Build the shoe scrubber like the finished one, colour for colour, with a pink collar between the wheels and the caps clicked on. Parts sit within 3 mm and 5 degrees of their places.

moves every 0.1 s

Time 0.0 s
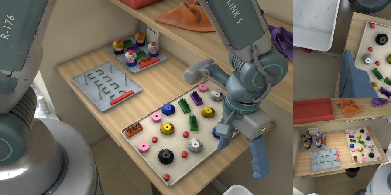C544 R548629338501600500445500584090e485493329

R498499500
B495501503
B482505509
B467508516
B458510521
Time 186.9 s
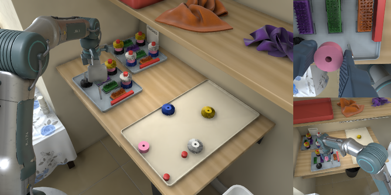C544 R444678462501600500535500406041e426581372

R456500539501494500500
R463500533501495500500
R474500522
R485499513501499501500
R494499505
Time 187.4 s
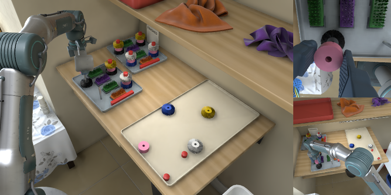C544 R429678476500600501541501409041e420589383

R498498501
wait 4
R500499498
hold
hold
hold
R501503498
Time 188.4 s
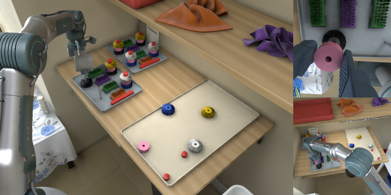C544 R429679476500600501541501409041e420589383

R501507498
R500509498
R499510499
R499514499500499500500
R500519499
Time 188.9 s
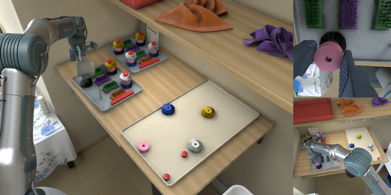C544 R429686475500600501541501409041e420591385

R500521498
R500519499
R500514499
R500509499
R500503499
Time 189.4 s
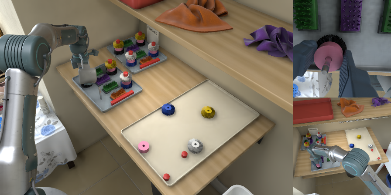C544 R429695476500600501541501409041e420593387

hold
hold
R500499498500500500510
R500499498500500500509
hold
hold
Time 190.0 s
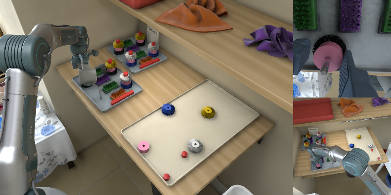C544 R430695475500600501541501409050e420593387

hold
R500498498
R500498497
hold
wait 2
R500489499
